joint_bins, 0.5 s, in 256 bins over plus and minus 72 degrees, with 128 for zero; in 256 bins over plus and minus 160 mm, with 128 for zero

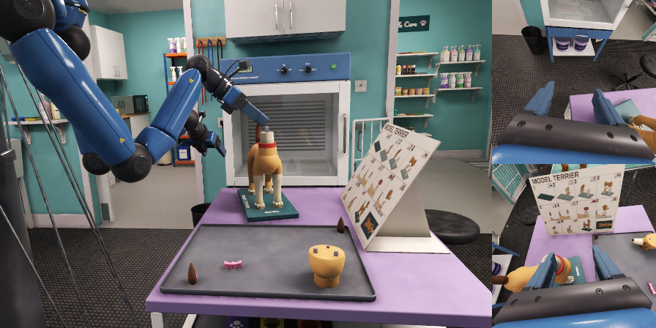R joints -31 24 116 -34 -100 -152, 596 -46 307, 73 -20 -65, -27 -96 0, 68. L joints -6 0 118 -40 -86 -132, 519 317 158, 47 60 -64, 79 -62 0, 73. Torso joints 704. Base. Camera 286 -963 393, 26 94 -22, 96 -28 -4

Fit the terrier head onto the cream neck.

137 126 123 114 122 146 184 128 128 128 128 128 128 198 128 128 128 128
